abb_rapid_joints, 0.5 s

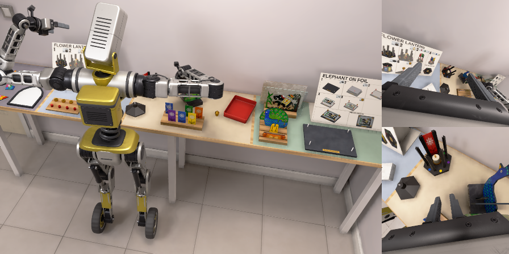R joints 75 88 -91 126 -96 44 -7, 393 -277 167, 40 39 -83, 69 -72 0, 22. L joints 6 83 58 124 -66 86 40, 325 308 529, 74 -45 -51, -26 -88 40, 110. Torso joints 462. Base. Camera -1220 -496 1376, 73 5 -69, 9 -100 3
T_ROB_R: MoveAbsJ [74.6,87.9,-90.8,125.8,-96.2,43.7,-6.6], vmax, fine, tool0;
T_ROB_R: g_MoveTo 21.7;
T_ROB_L: MoveAbsJ [5.7,82.7,57.9,124.5,-66.2,86.1,40.4], vmax, fine, tool0;
T_ROB_L: g_MoveTo 110.0;
Set_torso [462.2];
Set_base [0.0,0.0,0.0];

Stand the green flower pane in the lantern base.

T_ROB_R: MoveAbsJ [73.2,97.7,-91.2,118.3,-67.0,51.2,-57.9], vmax, fine, tool0;
Set_base [-0.1,0.0,0.0];
